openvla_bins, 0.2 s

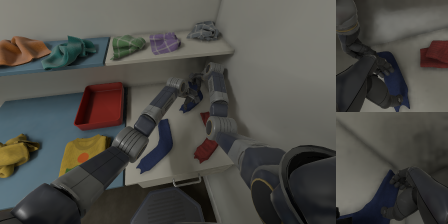R 185 -166 849, 0 59 81, -22 -79 58, 58, tips 15 10 124, 21 84 126, 4 84 125, -13 84 122, -28 86 109. L 128 -45 758, 1 61 79, -70 57 -43, 58, tips 15 -10 124, 21 -83 125, 4 -84 126, -12 -84 121, -27 -86 109. Base. Head -10 52. Camera 1365, 0 -61 -79

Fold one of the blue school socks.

126 127 139 129 129 129 156 128 128 128 128 128 128 128 128 128 128 128 128 128 128 128 127 127 139 128 128 128 156 128 128 128 128 128 128 128 128 128 128 128 128 128 128 128 128 128 128 128 128
